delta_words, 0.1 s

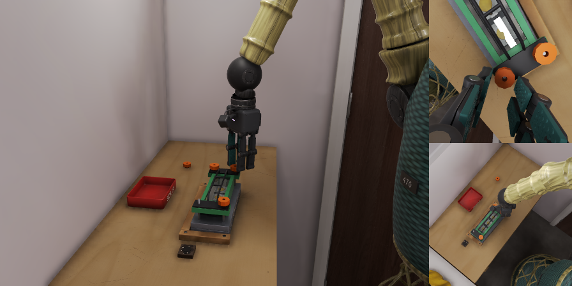R 74 381 927, -1 100 -1, -50 0 86, 32. Camera 1364, 0 34 94, 100 -1 0

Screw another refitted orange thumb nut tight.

R left 8 up 1 away 6 ccw 29
